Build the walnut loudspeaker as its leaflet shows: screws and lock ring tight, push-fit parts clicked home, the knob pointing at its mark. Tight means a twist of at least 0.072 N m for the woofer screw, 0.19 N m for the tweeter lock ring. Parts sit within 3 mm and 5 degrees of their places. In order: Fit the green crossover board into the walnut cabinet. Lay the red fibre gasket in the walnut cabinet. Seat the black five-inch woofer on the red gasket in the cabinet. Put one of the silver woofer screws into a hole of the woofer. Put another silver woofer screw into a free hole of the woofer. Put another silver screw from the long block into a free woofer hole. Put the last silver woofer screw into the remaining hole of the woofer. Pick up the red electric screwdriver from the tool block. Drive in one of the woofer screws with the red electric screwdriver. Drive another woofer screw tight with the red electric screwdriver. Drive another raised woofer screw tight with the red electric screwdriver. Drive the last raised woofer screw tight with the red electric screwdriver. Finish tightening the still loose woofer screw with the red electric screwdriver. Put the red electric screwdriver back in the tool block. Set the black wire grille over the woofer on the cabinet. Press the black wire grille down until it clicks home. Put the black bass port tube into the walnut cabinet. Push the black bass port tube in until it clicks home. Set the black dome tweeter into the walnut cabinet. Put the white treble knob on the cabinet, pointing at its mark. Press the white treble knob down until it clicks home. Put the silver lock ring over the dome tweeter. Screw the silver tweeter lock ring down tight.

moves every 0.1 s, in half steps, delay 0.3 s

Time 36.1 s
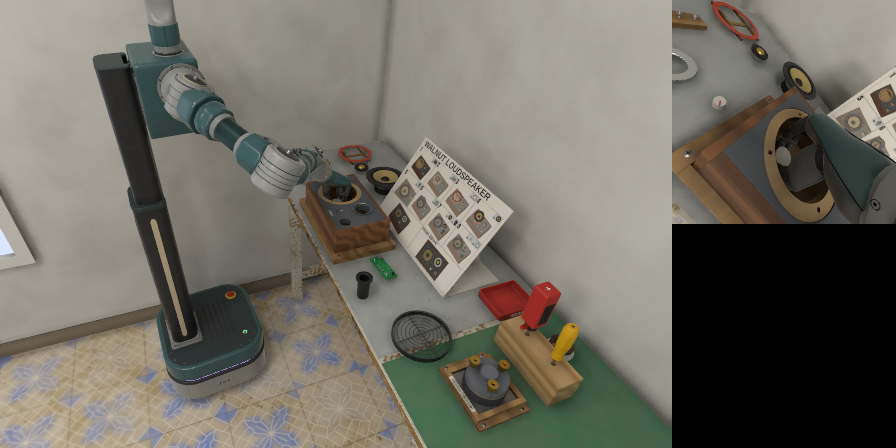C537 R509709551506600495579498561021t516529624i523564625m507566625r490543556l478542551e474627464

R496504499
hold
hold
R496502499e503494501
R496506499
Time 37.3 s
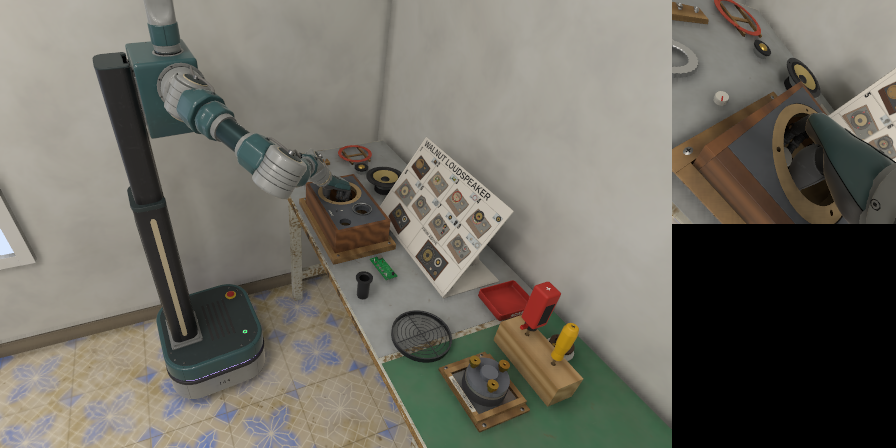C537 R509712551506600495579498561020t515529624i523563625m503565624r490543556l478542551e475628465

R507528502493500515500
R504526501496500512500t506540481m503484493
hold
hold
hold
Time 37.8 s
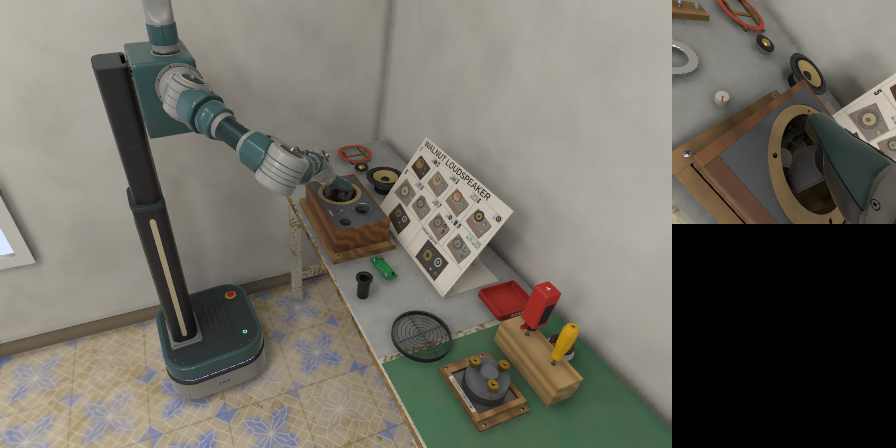C537 R510713552498600492579507561020t514526624i523560624m503562622r490543556l478542551e477628468

R495514498499500496500
R492506496503500490500
R490498495504500486500
R488492496505500485500
R490490497t505540483m498482492
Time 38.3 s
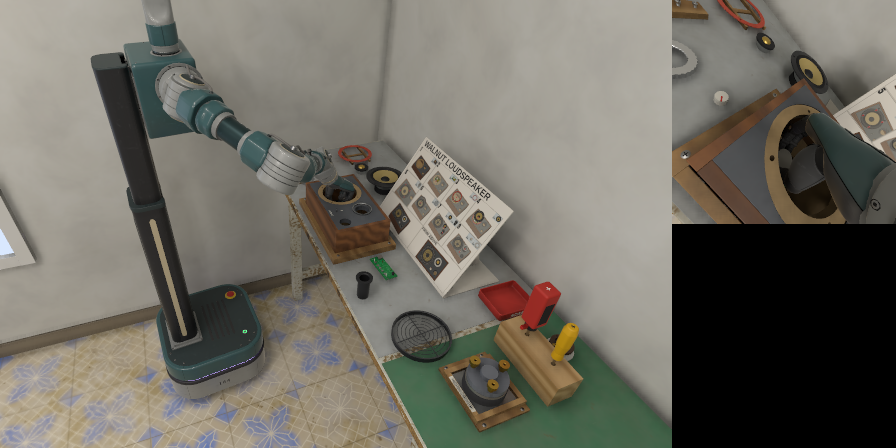C537 R510713552497600492579508561021t515525624i523560624m506563623r490543556l478542551e477628468

Rt505538483i497481492m498480490
hold
hold
Rt505536484i498479491m500478489
hold
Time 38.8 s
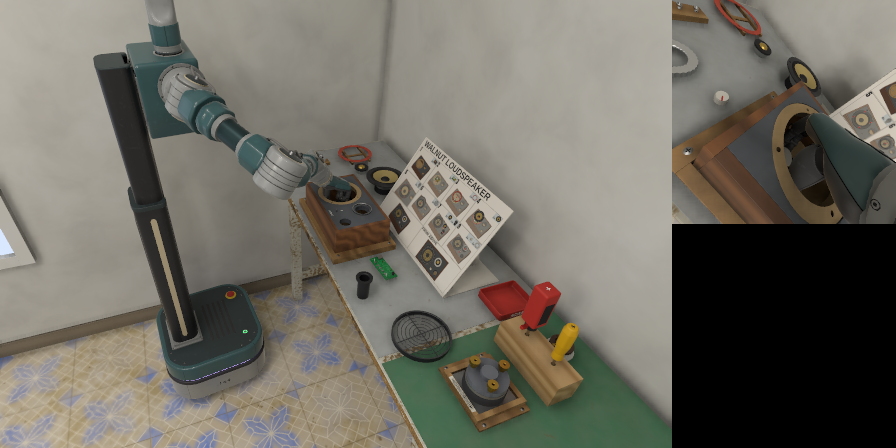C537 R509713551505600495579499562021t515529623i523563625m505566625r490543556l478542551e475628465

hold
R496496499t502519494i498489496m503489495
R496500499t500499500i499500500m502500500
Ri499501500m502502500
Rt500498500i499501500m500502500
Ri499501500m500502500
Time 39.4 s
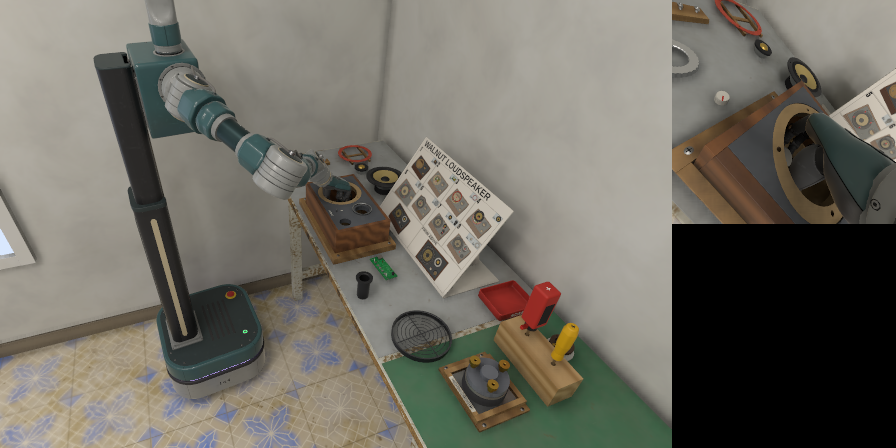C537 R509713551505600495579499562020t514529623i523563625m502565625r490543556l478542551e475628465

Rt500497500i500502500m500502500
Rt500493500i500506500m501506500r500500503l500499503
Rt501492500i501507500m502505500r500499504
Rt501492500i501504500m502502500r500498507l501498506
R494488500t501493501m502499500l501499503
R493470498501500497500t501493501r500500504
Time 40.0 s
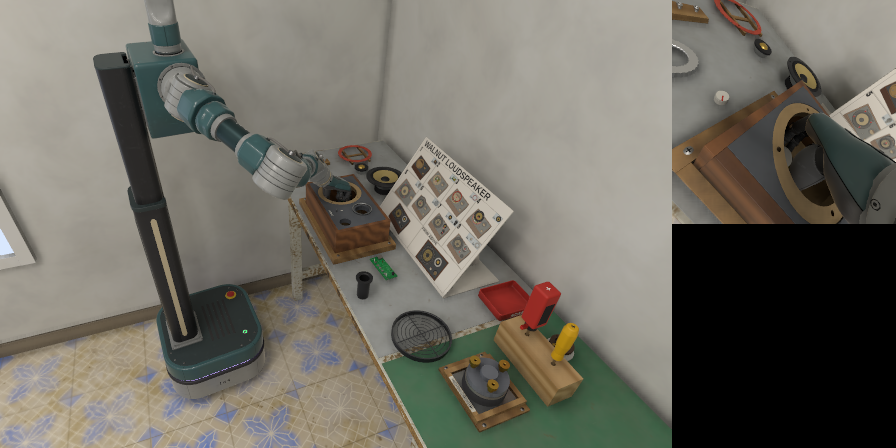C537 R510713551505600495579499561028t514526624i523568625m504570625r490543556l478541551e475628465

R494444500r500500502l500500502
R494424500r500500502
R496410501t500499500r500500502
R501404502t499503500r500500502l500500502
R501404502t499504500e490462482
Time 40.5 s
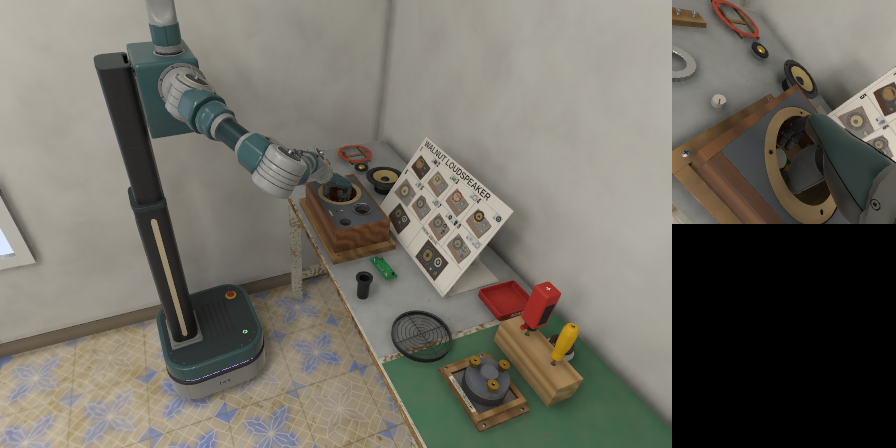C537 R509708551505600495579499561037t515520625i523572625m506572625r490541564l478540556e474626464

R498406501l501500501e488466485
R496420501e492470490
R496436501e492480490
R498456501
hold
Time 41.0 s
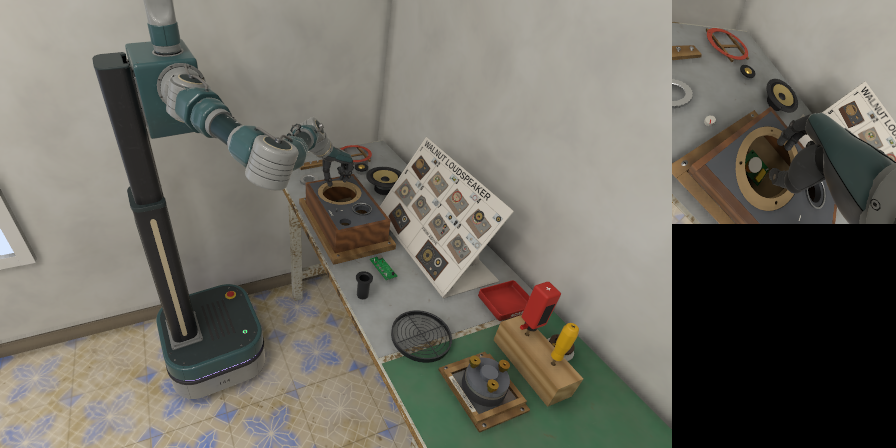C537 R509685551506600495579498561036t515521625i524572625m506572625r490541566l478539559e471618459

R498494501
hold
hold
hold
R498498518500492500500t500495500i500505500m500505500
R499500534500484500500t500489500i500511500m500511500
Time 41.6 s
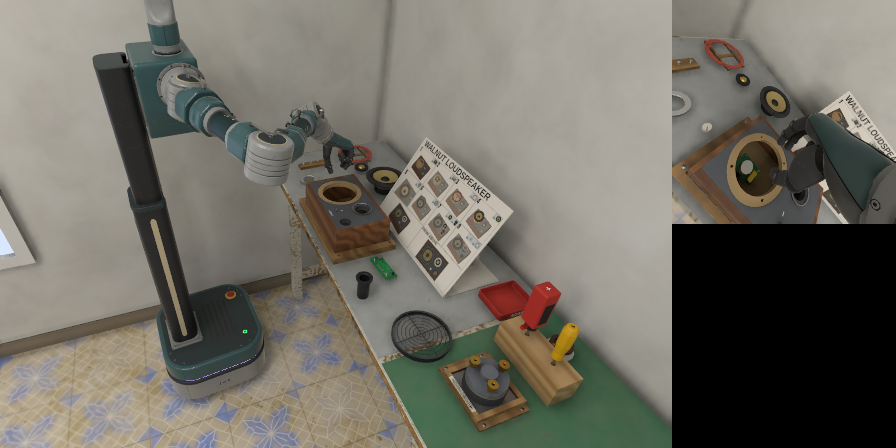C537 R509675551506600495579498561035t515521625i524572625m506572625r490541566l479539559e470615458

R502498546501474502500t500484500i500516500m500516500
R504498552501468502500t500487500i500513500m500513500
R504498564503464501500
R504500577503464501500
R506498587501466502500
R507498591501466502500e548498568
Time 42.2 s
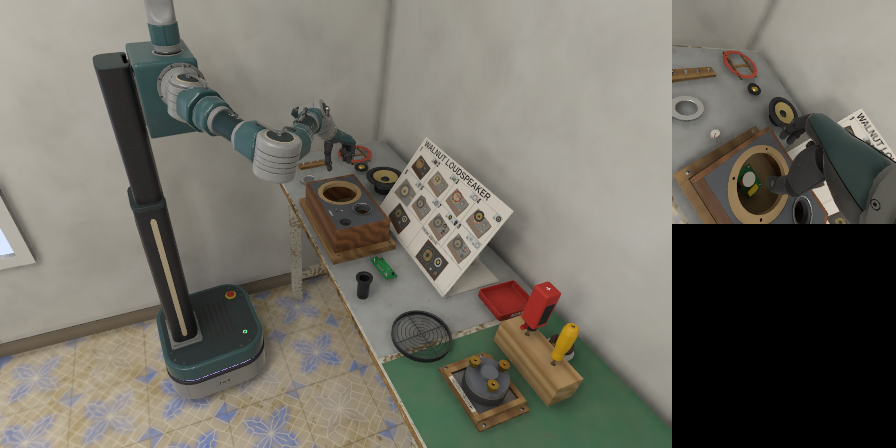C537 R510675559505600496568499573064t515507625i524587625m506587626r490541566l479539559e475616463

R506498589501466502500
R506498583503464501500
R505498579503464501500
R505498579501464502500
R505498585501466502500
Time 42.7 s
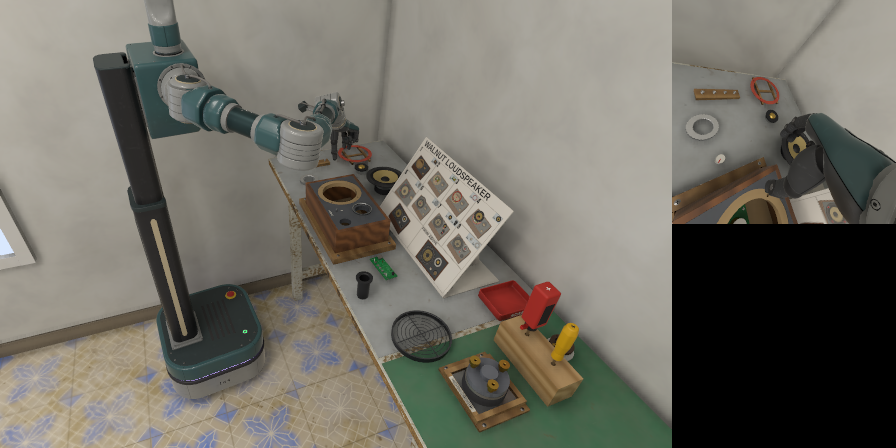C537 R513676580504600498543500590070t515504625i524589625m506589625r490541566l479539559e486617479

R505498592501466502500
R505500592501466502500
R505500585501464502500
R503500569501464502500
R502498554500464500500
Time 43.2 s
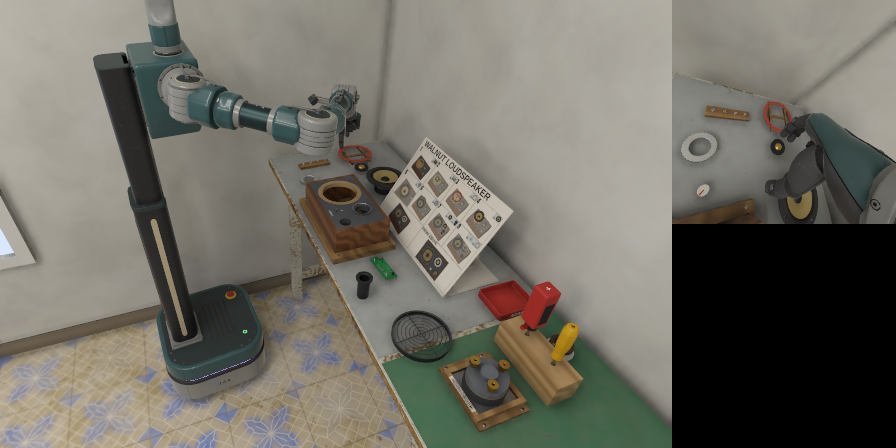C537 R515675601502600500513500599070t515504625i524589625m506589625r490541566l479539559e494618498

R502498546500470500500e501508563
R500498540500478500500e500506559
R499500526500488500500e498504537
R497500510e500504517
Re501500502
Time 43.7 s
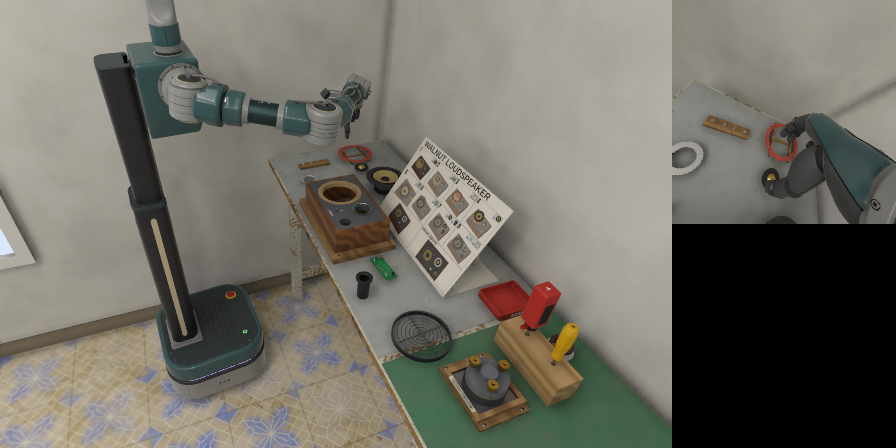C537 R516675618500600500483500598070t515504625i524589625m506589625r490541566l479539559e497622518

hold
hold
B503500502
B511499509
B522499519
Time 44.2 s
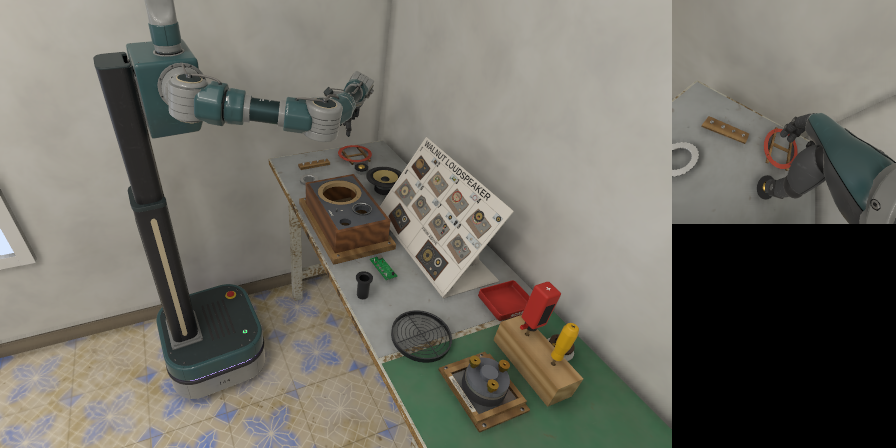C537 R517675621500600500477500597070t515504625i524589625m506589625r490541566l479539559e496622523

B533499528
B541499534
B544499536
B542499534
B535500528
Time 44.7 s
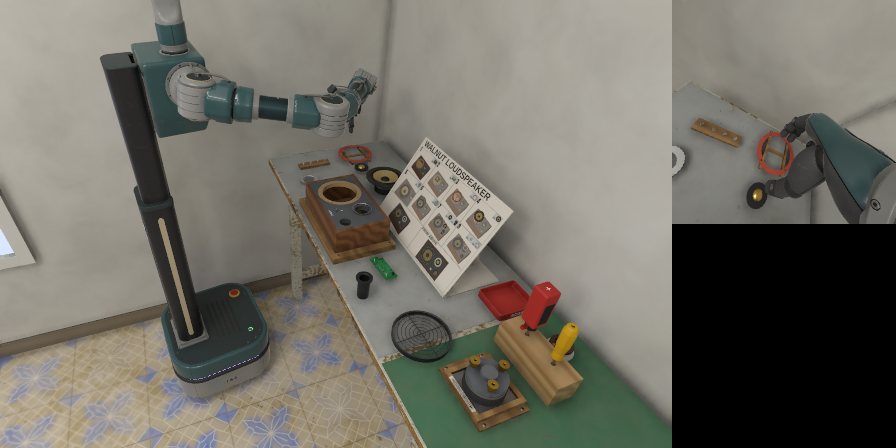C537 R520675630500600500473500596070t515504625i524589625m506589625r490541566l479539559e504622531

B525500520
B512500511
hold
hold
hold
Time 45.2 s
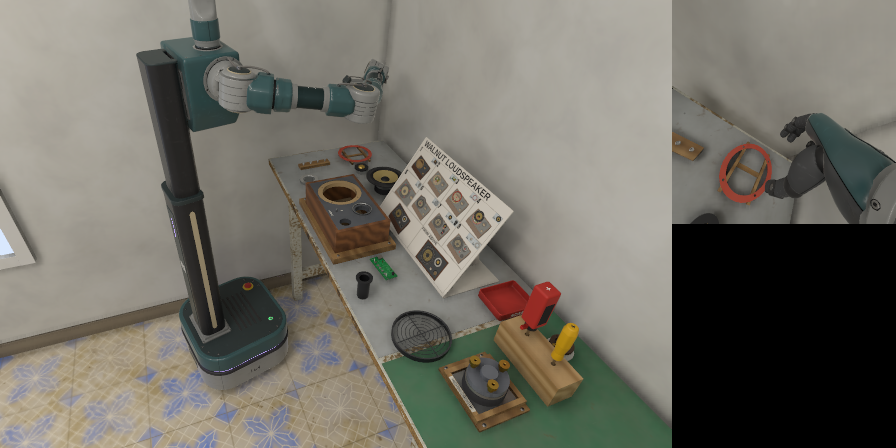C537 R528676654500600500463500593070t515504625i524589625m506589625r490541566l479539559e523622553

hold
hold
hold
hold
hold
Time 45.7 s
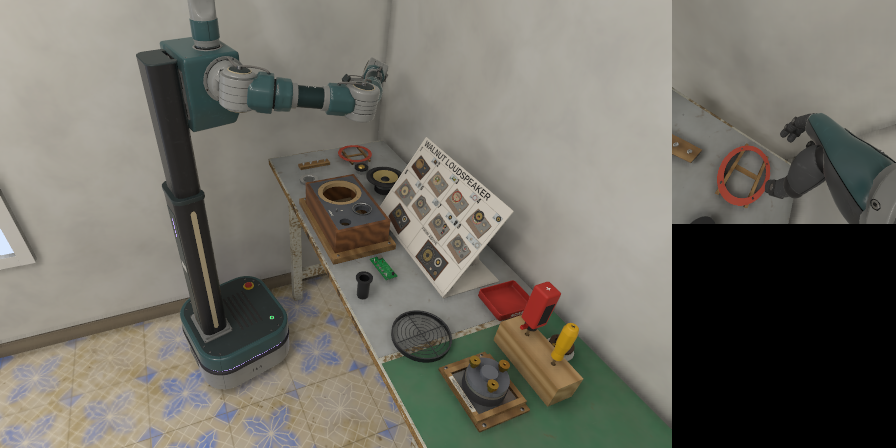C537 R528675654500600500463500593070t515504625i524589625m506589625r490541566l479539559e523622554

hold
hold
R498520501
R499542498
R501568497
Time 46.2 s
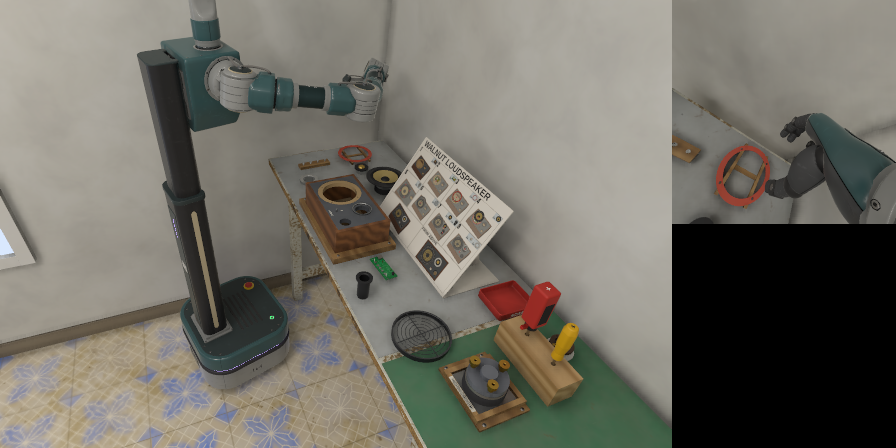C537 R528675655500600500463500593070t515504625i524589625m506589625r490541566l479539559e523622554

R501580497
R501590497500502500500
R501588497e487542511
R501576497e488534513
R499556498
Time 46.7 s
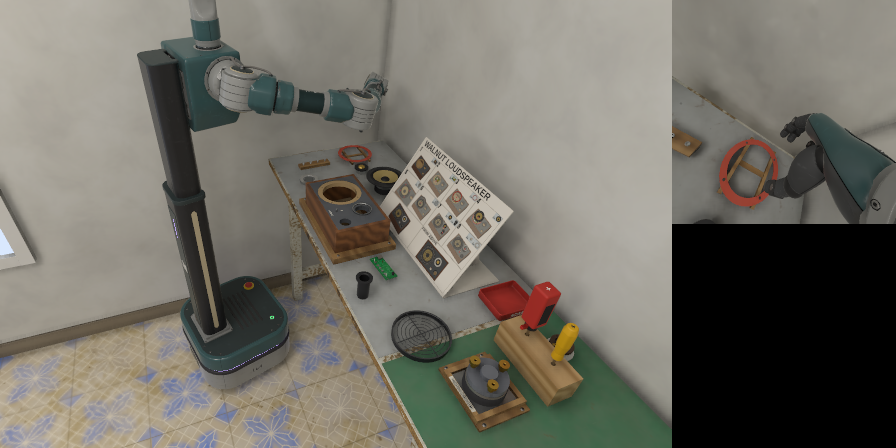C537 R529690654500600500463500593070t515504625i524589625m506589625r490541566l479539559e522629555

R497530499
R498510501
R498500501
hold
hold
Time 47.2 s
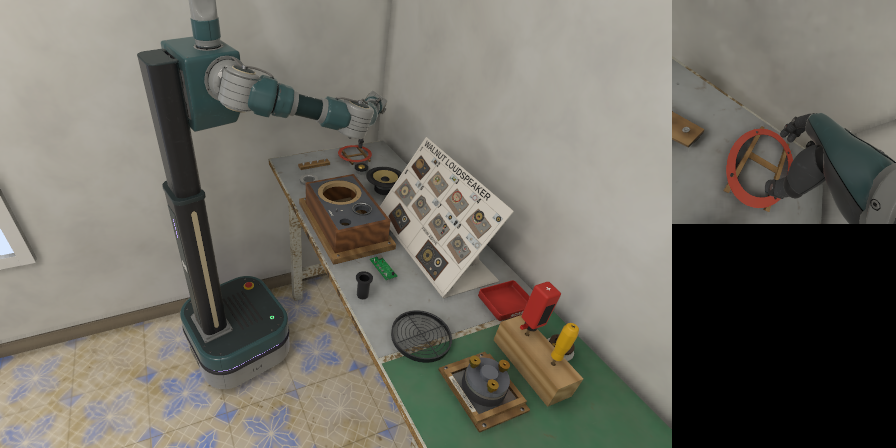C537 R529704654500600500463500593070t515504625i524589625m506589625r490541566l479539559e519637557

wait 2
R496514499
R496532499
R494544500
R496542501
R494538502
R498532501
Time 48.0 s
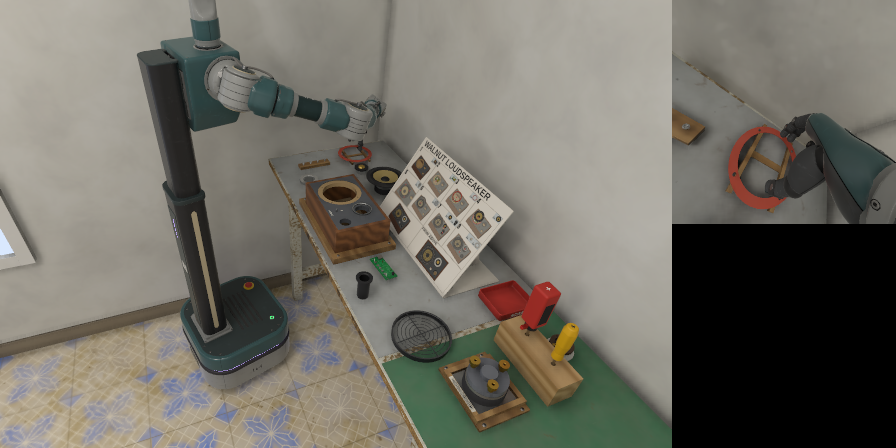C537 R529709654500600500463500593070t515504625i524589625m506589625r490541566l479539559e519639557

R497528499
R496524499
R496514499
hold
hold
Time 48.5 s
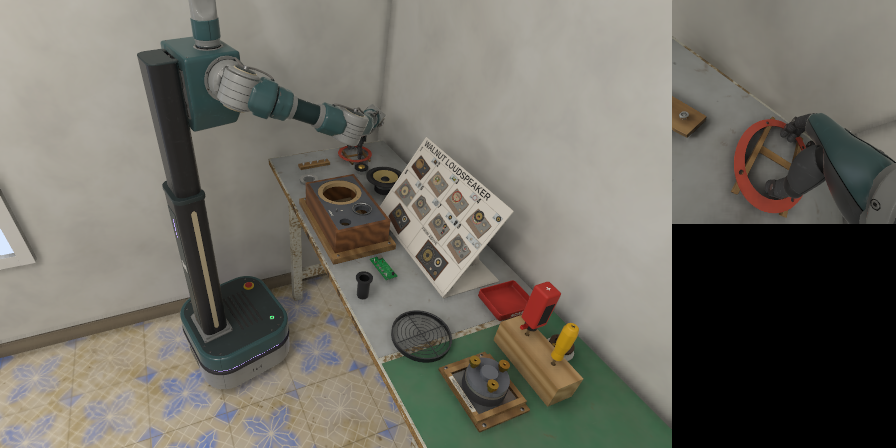C537 R529718654500600500463500593070t515504625i524589625m506589625r490541566l479539559e516644559

R498500501
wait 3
R497502499
R497504499
Rm500501500
hold
hold
Rt500493500i500506500m500508500
Rt500486499i500511500m500515500
Rt501484499m499516500
Rt501490499m499516500
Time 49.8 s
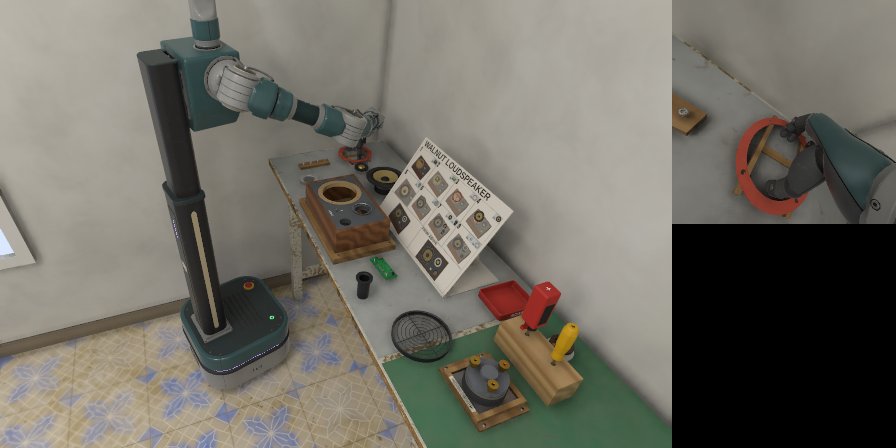C537 R529719654500600500463500593070t515504625i524589625m506589625r490541566l479539559e515645560

Rt501489498m499516499
Rt501488497i500504499m499517498
R496504501t501486496i501504499m499517498
Rt501485496m499518498
Rt501483495i501504499m499519497
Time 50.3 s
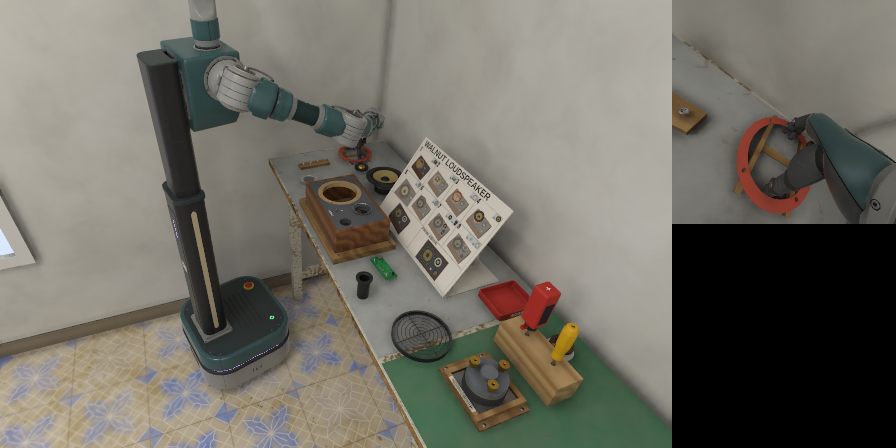C537 R529719654500600501463499593082t515500626i523598626m506595626r490541566l479539559e515645560

Rt501482495m499520497
Rt501481495i501505499m499521497
R496500499t501479494m499522496
R496486499t501478494m499523496
R496468499t501476493m499524496e513476493
R495450493t501475492i501505498m499524495
R495442485t501474491
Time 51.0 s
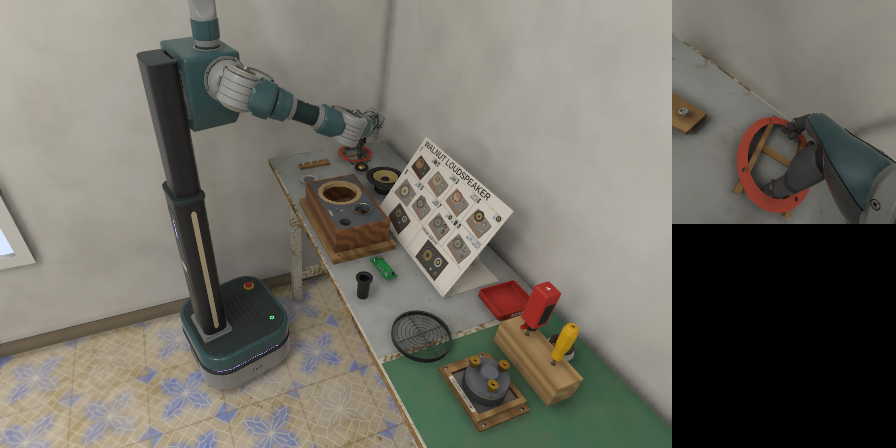C537 R529719654500600501463500593082t515500626i523599626m506595626r490541566l479539559e515645560

R494428472t502472491m499523495
R492414465t502471490i501506498m499524494
R490406453t502470489i501507498
R487406441t502468489m499525494e521450433
R486420424t502467488e515452418
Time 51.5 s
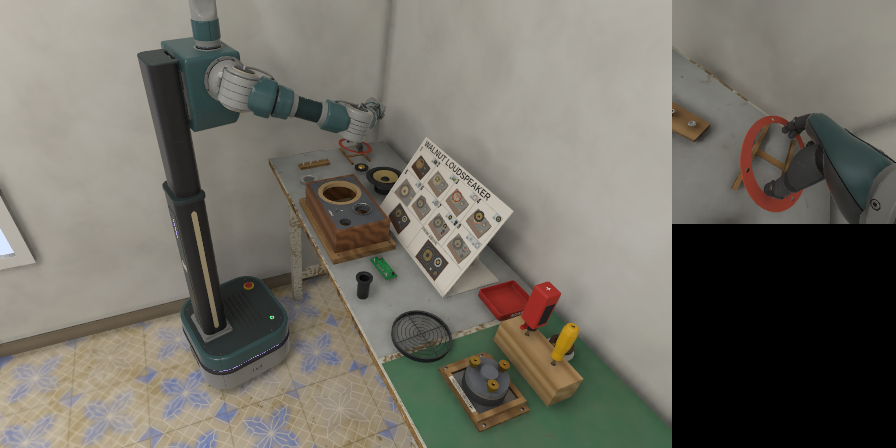C537 R529707651500600500463500593083t514500626i524599625m506598626r490541566l479539559e520638554

R484438408i501508498m499526493
R481464394
R481482388i501509498m499527493
R481494386t502466487
R481498386m499528493
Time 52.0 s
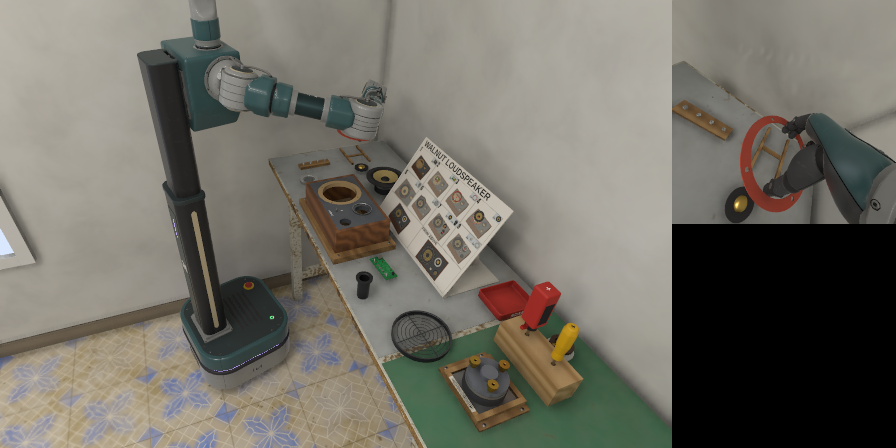C537 R526686635501600500463500593083t515500626i524598625m506598626r490541566l479539559e524626534

R479500387
R479502387i501509497m499529492e458478394
R479502387i501510497
R481500386m499530492
R480500384t502465487
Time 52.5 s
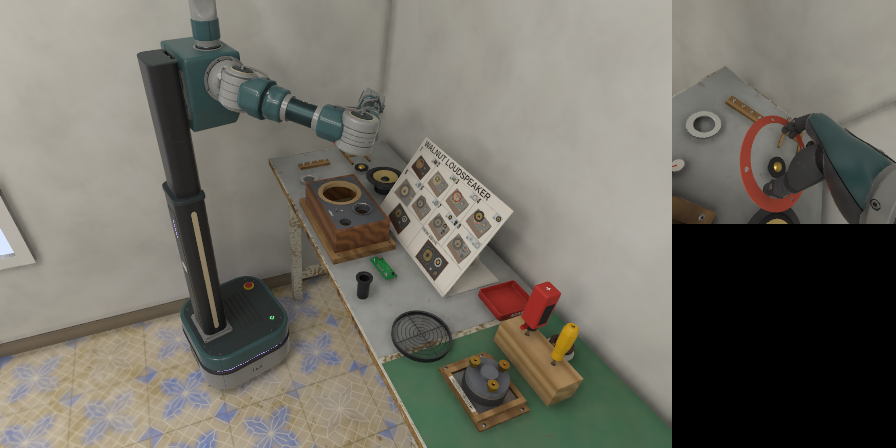C537 R522684606501600501463500593083t515500626i524599626m506598626r490541566l479539559e518623505

R481500386m500530492
R481500386m500531491
R479500388i501510496
R481500394t502464486m499531491
R482502407t502463486
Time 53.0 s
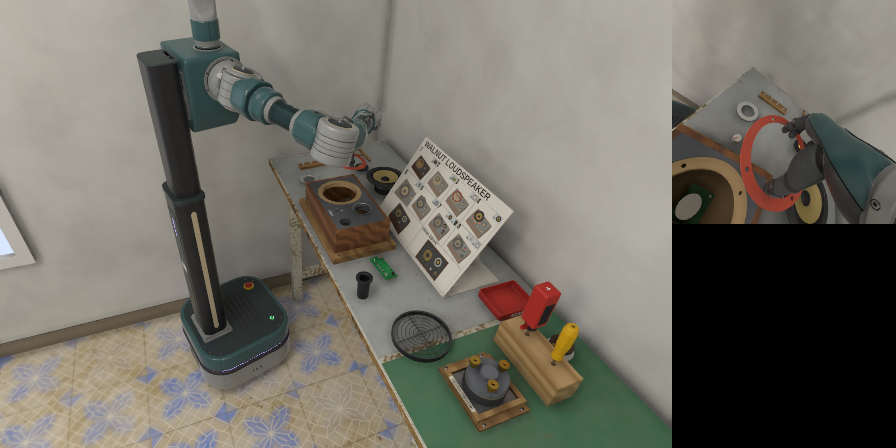C537 R517684576500600501463500593083t515501626i524600626m506598626r490541566l479539559e503617481

R489514432m499531491
R492526458m499532490
R496522482t503462485
hold
Rt502461484i500511497
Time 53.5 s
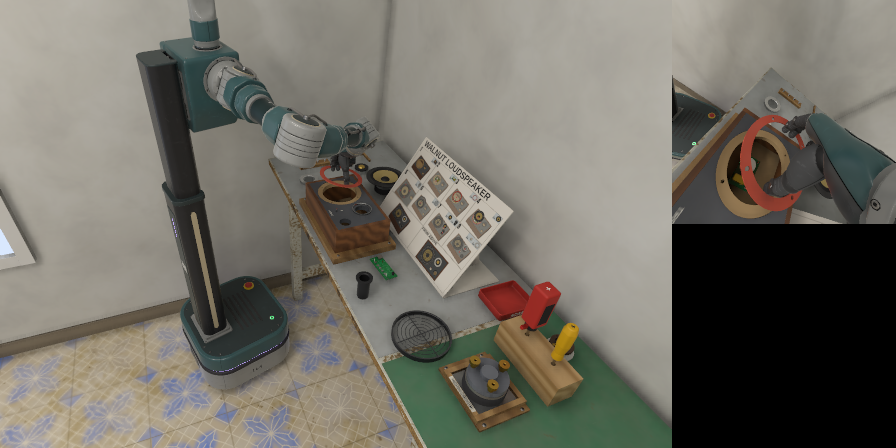C537 R513685552500600500463500593083t516501626i524600625m507599626r490541566l479539559e486608466

Rm498533490
hold
hold
hold
R496512499t503461484
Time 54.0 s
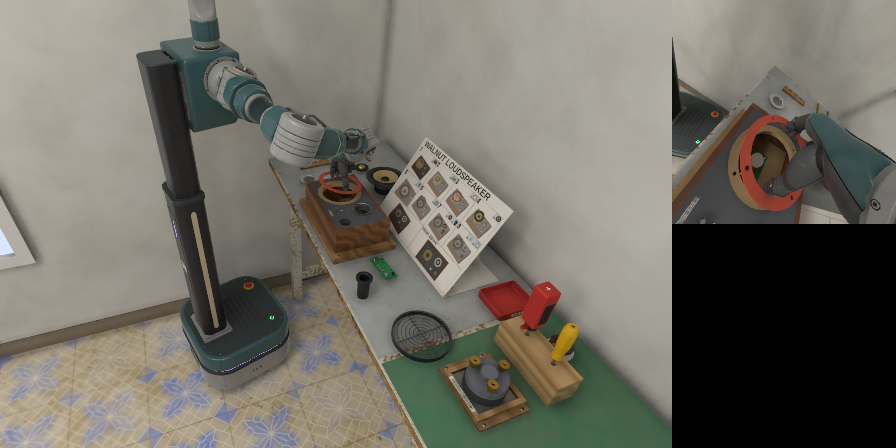C537 R513688549500600500463500593083t516501626i524600625m506599625r490541566l479539559e485608465

R495526498500498500500
R497530497t503462484m499534489
R498522501t503462485
R498518501i501510497
R496518501
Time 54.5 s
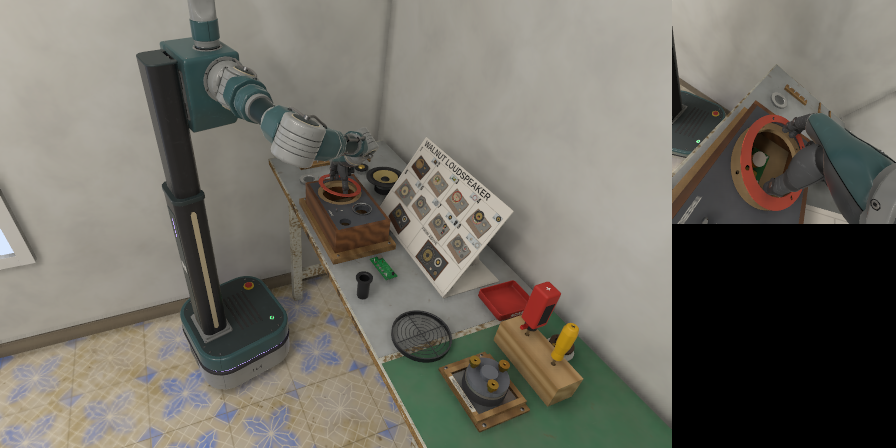C537 R512691549500600500463500593083t516502626i523600625m506599626r490541566l479539559e486608466

R496518499
R496518501
R498514501t501461484
Rt501460484i501509496
hold
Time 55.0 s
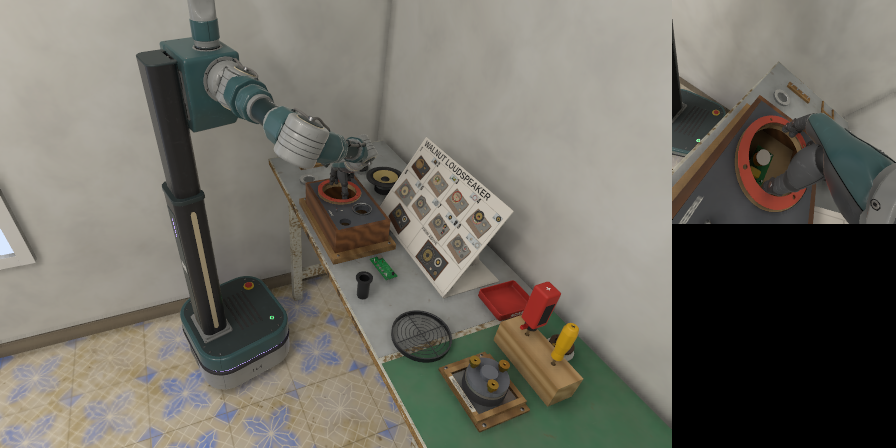C537 R512695549500600501463499593083t517503626i523601626m507600625r490541566l479539559e487609467

Rm498532490
R498512501t501461484m498532490
hold
Ri502508497
Rt500461484
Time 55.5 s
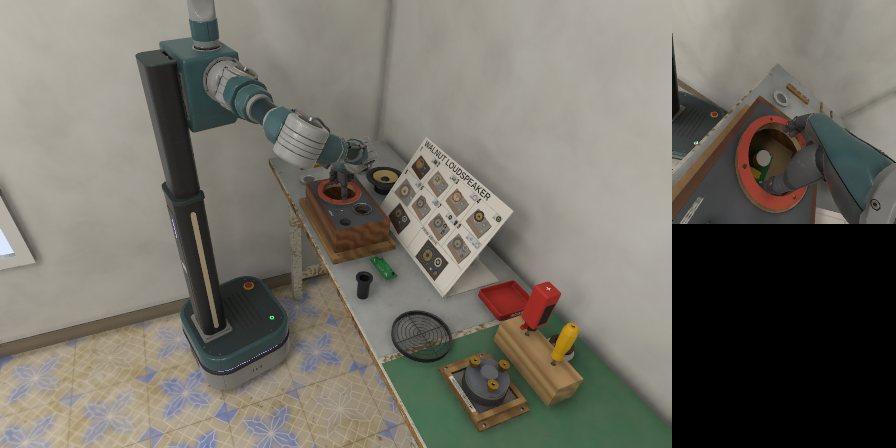C537 R512696549499600503463497593083t517503627i523601625m507600625r490541566l479539559e487609467

Rm498531490
R498506501t500462485i502509498
R498496501i502509498
R498492501493496498500t500463485
R500496500495494498500m498531491
R500504500m497531491
R500512500t502464486
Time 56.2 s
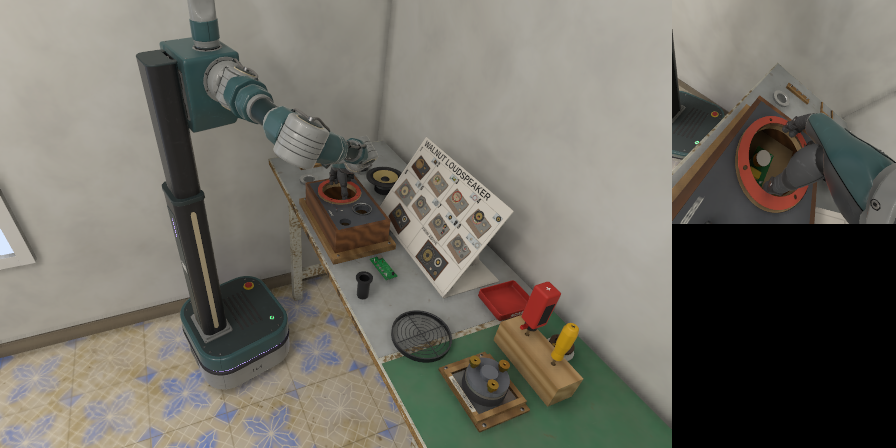C537 R512695549499600501463498593083t516503626i523601625m507600625r490541566l479539559e487609467

R497514499i502508498m497530491
Rt502465486
Rt502465487
hold
Rt503466487m497529491
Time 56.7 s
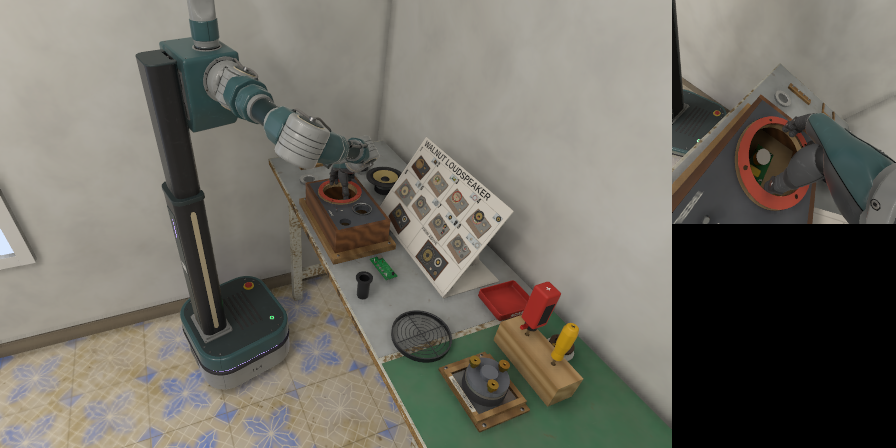C537 R513695548499600502460498592083t515503627i524601625m506601625r490541566l479539559e488609467

Rt503466488i502507498
Rt503467488m497528492
Rt501487497i501500500m499507499
Rt500499500i500494501m500496500r500500497l500500498
R496510501t499509501i500490502m500490501
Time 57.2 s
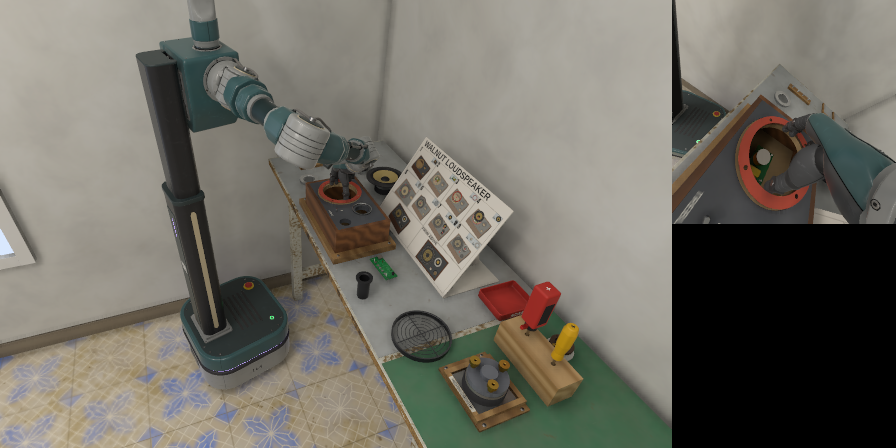C537 R513696548499600502460498592083t515503627i524602626m506602625r490541566l479539559e488609467

R498506501t499508501r500500497l501500497
R497504499t500503500i500493501m500496500r500500497
R497502497t500484497i500500499m500507499r500500502l500500502
R494502496497502497500m500508499r500500502
hold
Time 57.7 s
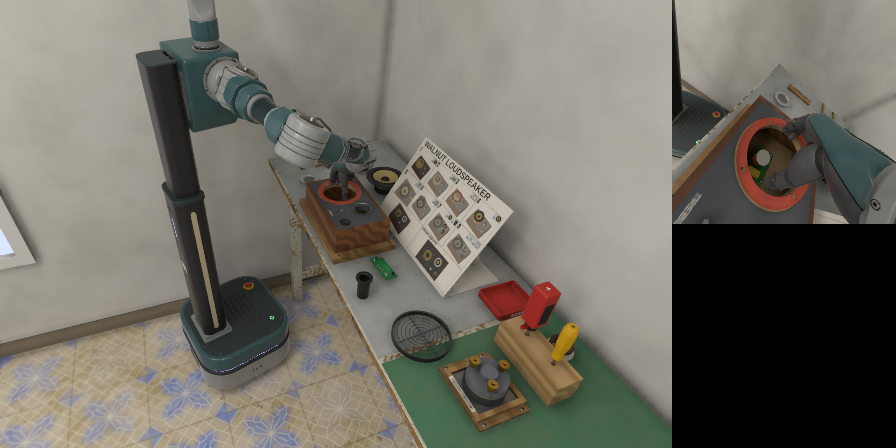C537 R513695549499600502460498592071t515510628i524600626m506593626r490541563l479540557e488609467

Rt500490498r500500502
Rt500489497i500501500l500500501
Rt501487497
Rt501486496i500502500m500502500
Rt501485496
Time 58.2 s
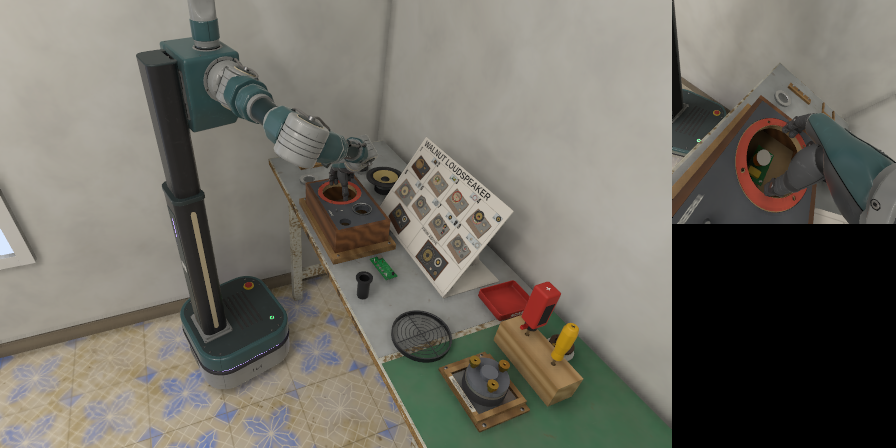C537 R512695549500600501461499592083t514501626i523599625m506599625r490541566l479539559e487609467

Rt501483496
Rt501482496i501503500m500503500
Rt501481495
Rt501479494i501504499
R498500501500500500500t501478493m500504500
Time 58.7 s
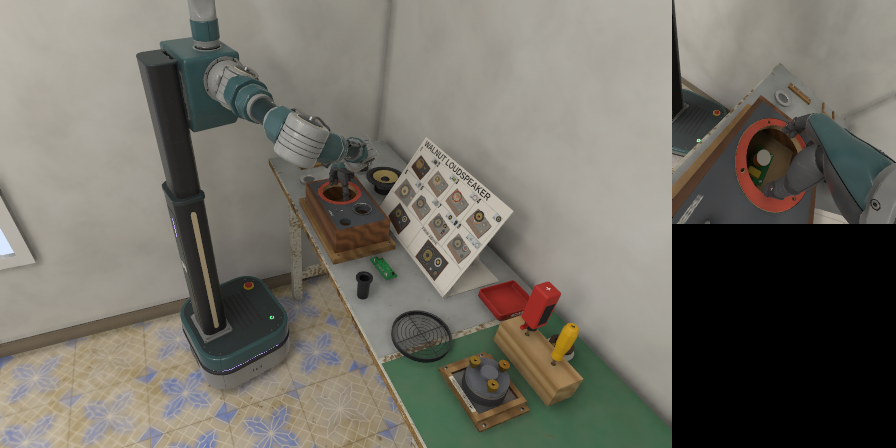C537 R512695549500600501461499592083t515501626i523599626m506599625r490541566l478539560e487609467

Rt501477493i501505498
R497500499t501477493i501506498m500505500
Rt501477493i501508498m499507500
Rt501476492
Ri501509498m499508500
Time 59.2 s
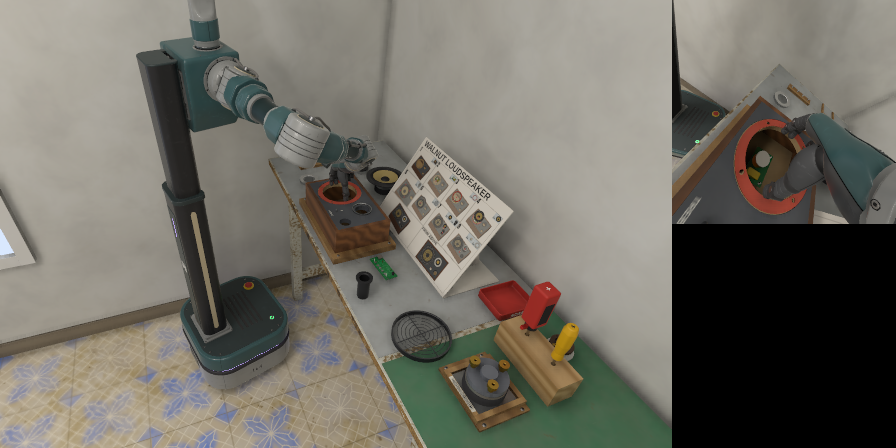C537 R512695549500600502461498592083t515498625i524597626m507597626r490541566l478539560e487609467

R499500496497504499500t501474491i501510497m499509499
R499500496497506499500i501511497
Rt502474491i501512497m500509499
Rt503473491
Ri500513496m499509499
Rt504473491i500514495m499509499
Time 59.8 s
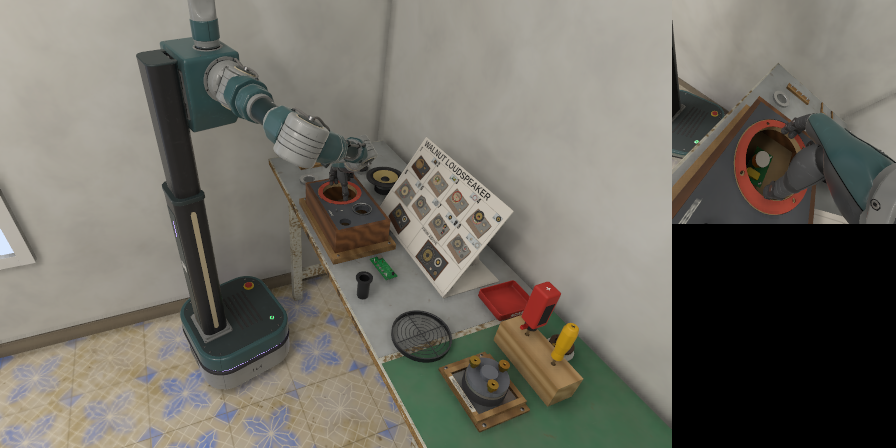C537 R512695549500600502462498593084t514498625i524597626m506598626r490541566l478539560e487609467

Rt503473491i500516494m499509499
Rm499510499
Ri501515495
Ri501515494
Rt503472490i501516493
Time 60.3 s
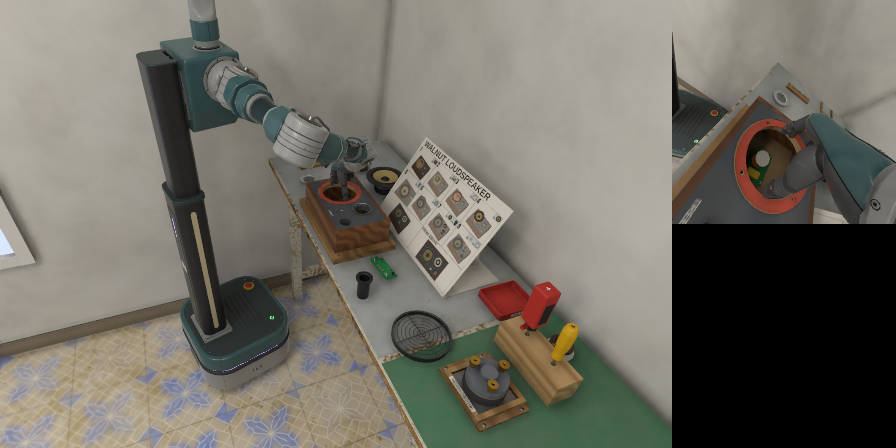C537 R512695549500600502463499593084t515499626i523597627m506599625r490541566l478539560e487609467

R497502497i501518492
R495502498498502501500t502471490i501518492m499510499
Ri501518491m499511498
Rt502472490i502517491
hold
Ri502514494
Ri501500501
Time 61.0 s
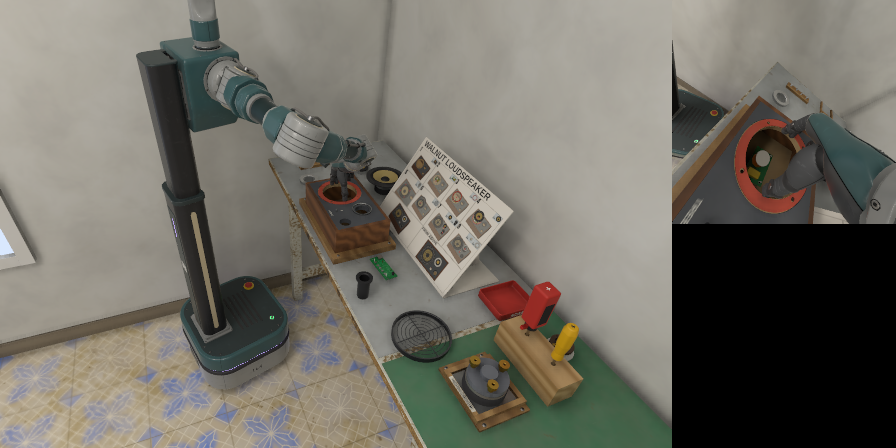C537 R512695549500600502463499593084t517500626i523598627m506599625r490541566l478539560e487609467

Rt501476491i499488506m500514499
Rt501477492i499487507
Rt501478492i499492504m500515499
Rt501479492m500515498
R498500494m501516498
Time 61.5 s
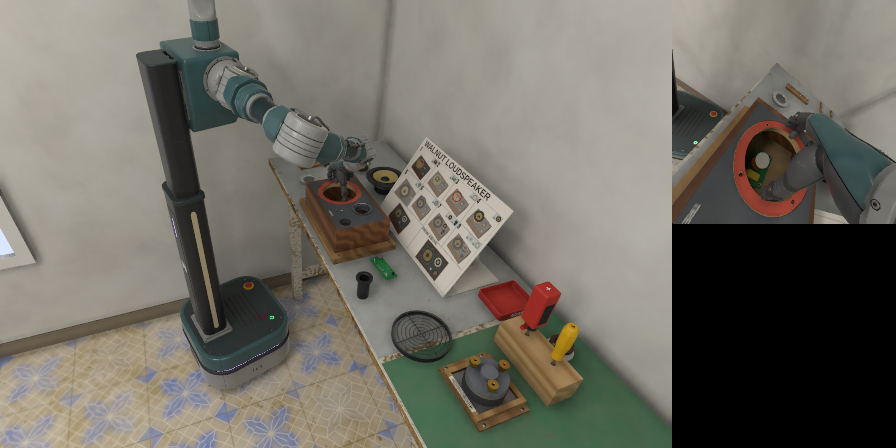C537 R512695550500600502463498593092t516496625i525608621m506597625r490541566l478539560e487609467

R498492494i500498500
R498480494t502479493
R499470496t502488496i500499500m500513498
R499460503t500509504m500493501
R497450503t498514505m499488502
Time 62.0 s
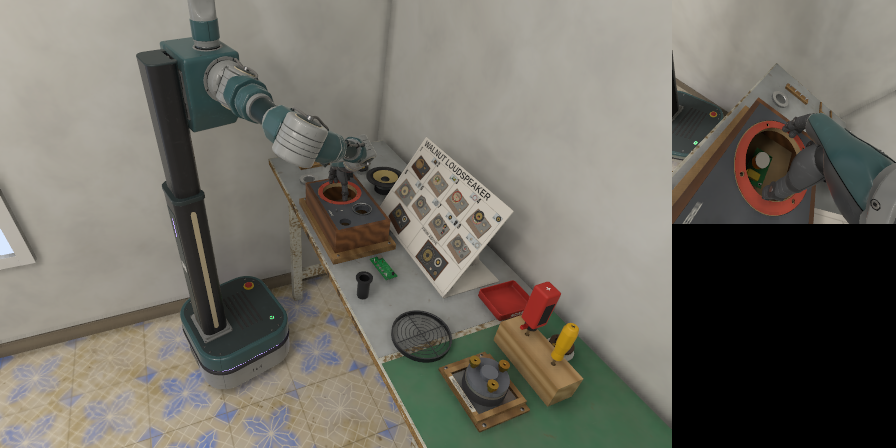C537 R512694549500600502464498593093t516493624i524601625m507601625r490541566l478539560e486608466

R496444501t497512504i500501500m500488502
R496450501
R498462501m500498500
R498480501
hold
